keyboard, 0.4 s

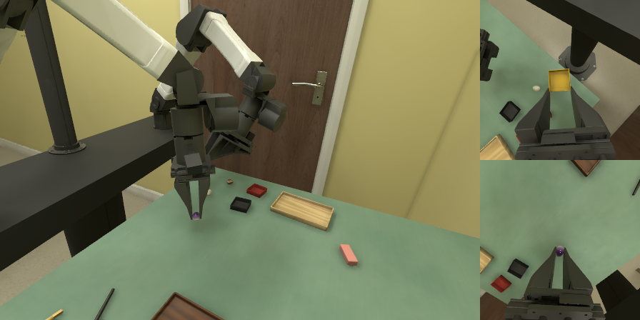R -67 283 376, 10 99 -11, -98 8 -17, 14. L -74 255 597, -46 85 -25, -39 6 92, 39. Camera 334, 3 41 91, 100 -6 0

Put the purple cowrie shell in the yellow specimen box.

R> a42 r29 w66 i2 q4 l6 x1 L> d1 r1 s1 x4
